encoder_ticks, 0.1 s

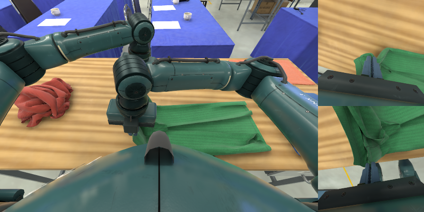R joints 78 5 -81 115 79 -94 107, 284 79 961, 0 15 -99, 1 -99 -15, 4. L joints 87 20 -85 87 83 -103 65, 484 86 965, -1 17 -99, -1 -99 -17, 4. Torso joints 395. Base. Head 0 52. Camera 105 1 1315, 62 0 -79, 0 -100 0
2933,2109,1126,3354,2951,980,3263,4,3033,2276,1078,3033,2993,881,2790,4,395,0,0,2048,2049,2639

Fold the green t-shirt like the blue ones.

2932,2110,1126,3355,2951,981,3262,4,3034,2273,1077,3031,2992,879,2790,2,395,1,-20,2048,2049,2639
